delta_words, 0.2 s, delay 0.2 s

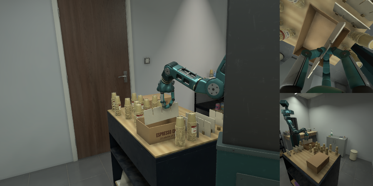R 137 336 1122, 2 100 9, 41 7 -91, 0, tips 0 -11 153, 6 4 151, -6 4 152. Base. Camera 534, -1 22 98, 100 5 0

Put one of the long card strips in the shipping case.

R down 19 tipnear 1 tipleft 2 close 1t500515492i486490490m513490490 B500500500
